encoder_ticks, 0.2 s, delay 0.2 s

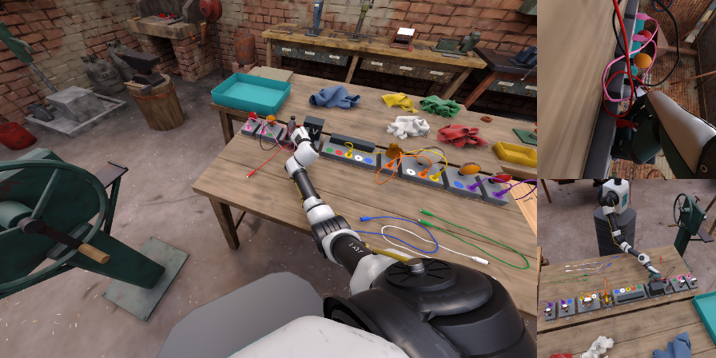R joints 31 17 63 -32 -25 -14, 662 -484 848, 38 -79 -48, 93 33 18, 0, tips 17 36 106, 19 60 109, 6 43 66, -10 40 59, -21 39 54. Torso joints 297. Base. Camera 100 -35 1390, 57 -27 -77, -39 -92 3
2399,2245,2767,1684,1760,1893,0,17,36,106,19,60,109,6,43,66,-10,40,59,-21,39,54,297,0,0,2048

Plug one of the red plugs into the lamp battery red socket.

2385,2230,2819,1695,1722,1865,30,16,17,107,15,81,107,6,43,74,-10,40,66,-21,39,58,297,0,0,2048
